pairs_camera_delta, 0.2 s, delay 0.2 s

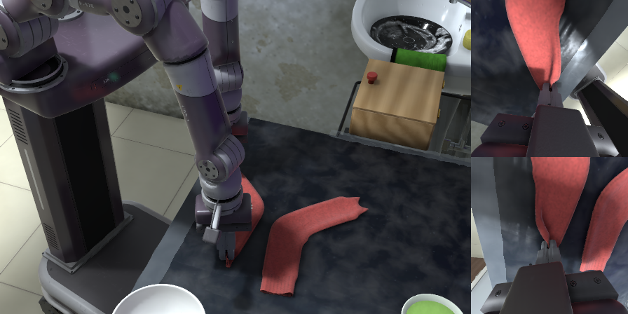R -16 171 1095, 4 77 64, 100 -4 -2, 4. L -22 13 1276, 1 76 65, -100 1 0, 4. Base. Camera 867, 0 -75 -66

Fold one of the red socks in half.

R: position x=+3 y=+1 z=+2 rotation rx=+0.0 ry=+0.2 rz=-0.2 grip=-4 | L: position x=+3 y=+1 z=+1 rotation rx=+0.2 ry=-0.1 rz=+0.0 | base forward=+0 left=+0 turn_left=+0.0
